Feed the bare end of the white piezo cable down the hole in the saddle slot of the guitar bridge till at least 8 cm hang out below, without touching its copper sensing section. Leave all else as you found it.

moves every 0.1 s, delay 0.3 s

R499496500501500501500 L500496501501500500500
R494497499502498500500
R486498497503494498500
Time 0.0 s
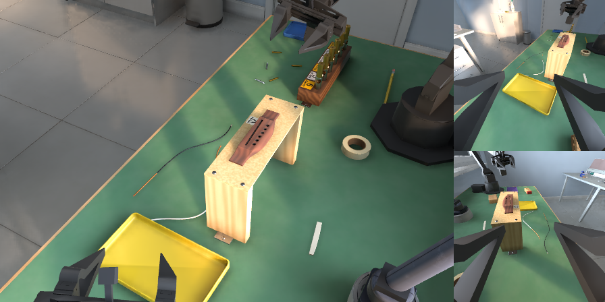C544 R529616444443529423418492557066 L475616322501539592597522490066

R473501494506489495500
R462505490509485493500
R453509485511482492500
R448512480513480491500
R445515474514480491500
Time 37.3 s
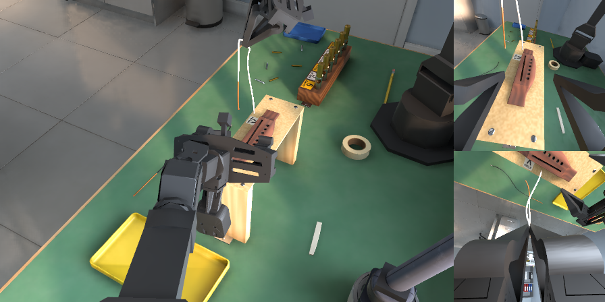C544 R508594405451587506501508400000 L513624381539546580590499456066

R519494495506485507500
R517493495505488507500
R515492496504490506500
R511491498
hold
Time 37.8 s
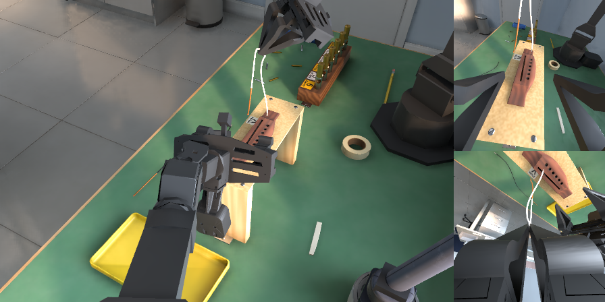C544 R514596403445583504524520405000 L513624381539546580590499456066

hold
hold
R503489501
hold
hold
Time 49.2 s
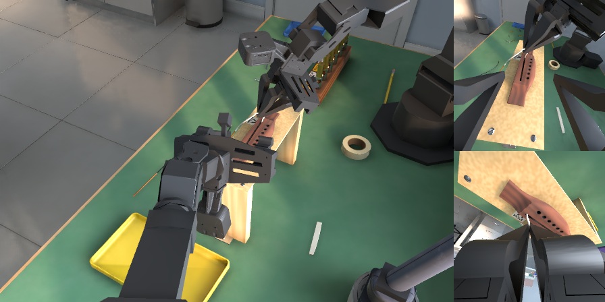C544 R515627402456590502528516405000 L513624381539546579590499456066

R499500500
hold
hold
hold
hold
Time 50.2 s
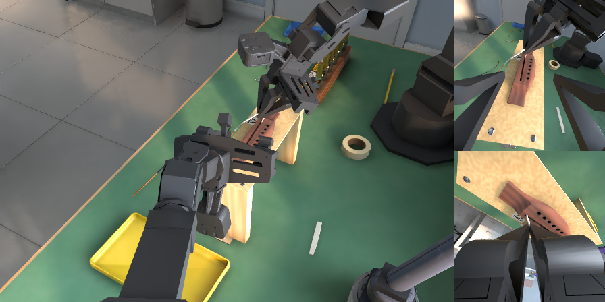C544 R515628402456590502528516405000 L513624381539546579590499456066

hold
hold
hold
hold
hold
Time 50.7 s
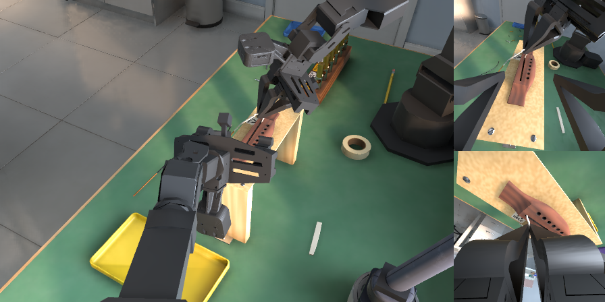C544 R515628402456590502528516405000 L513624381539546579590499456066

R499499500500500501518
hold
hold
hold
hold
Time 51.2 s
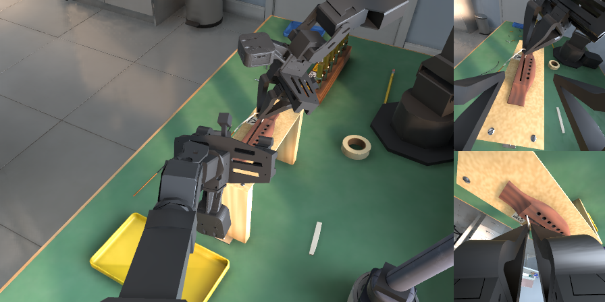C544 R515628402456590502528516405009 L513624381539546579590499456066

R501495500 L497485495
R503490500500499501505 L492482489
R506481499 L487478482
R509471499499499501506 L483470478
R512460499 L482466476
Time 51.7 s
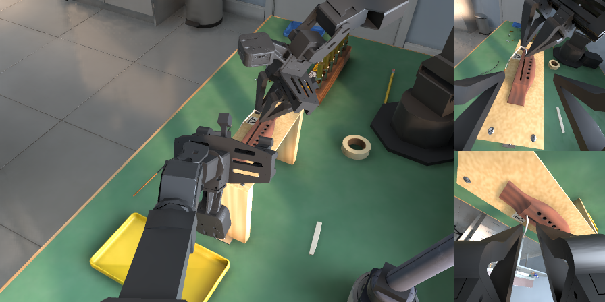C544 R515628402456590503528516405019 L513625381539547579590499456066

R515452499498500504507 L482466476
R523449501 L482467476
R531448503498500504509 L482468475
R539446506 L482468475
R544445508498500504506 L482469475
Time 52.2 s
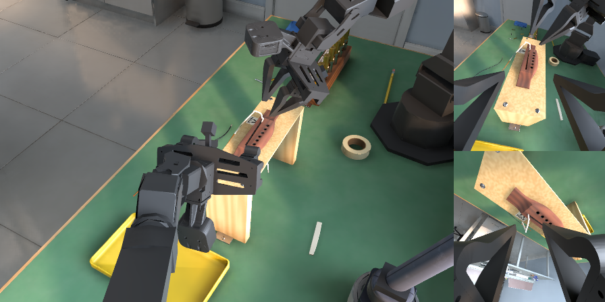C544 R519622403459591504529517406036 L507623373539548579590498456066

R543448509 L482469476
R538454508 L483471476
R528464507 L486474480
R517474504
hold
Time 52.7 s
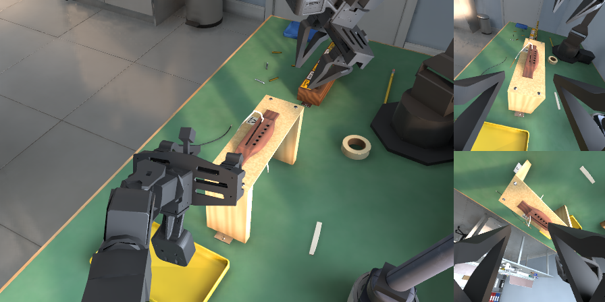C544 R534607405459591504529517406050 L500617365539547579590499456066

hold
hold
hold
hold
hold
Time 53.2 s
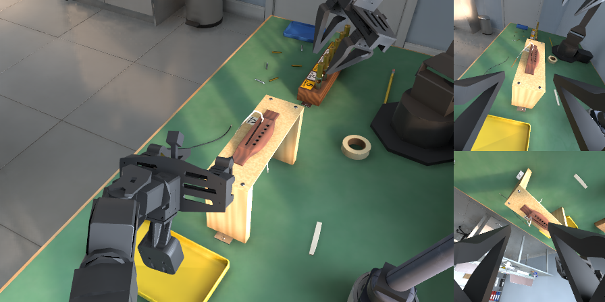C544 R539602406458591504529517406050 L498616362539547579590499456066

hold
hold
hold
hold
hold
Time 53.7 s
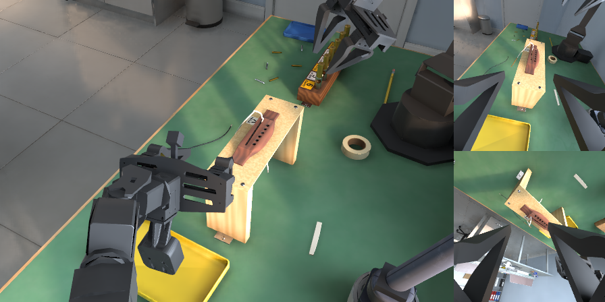C544 R539602406458591504529517406050 L498616362539547579590499456066

hold
hold
hold
hold
hold
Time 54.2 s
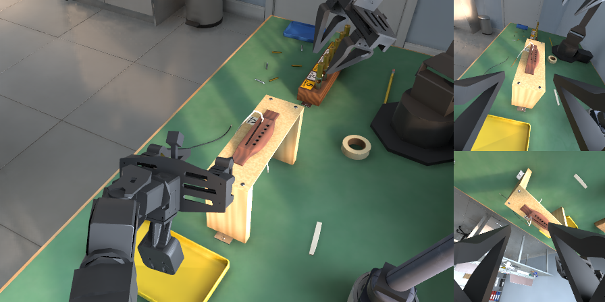C544 R539602406458591504529517406050 L498616361539547579590499456066

done
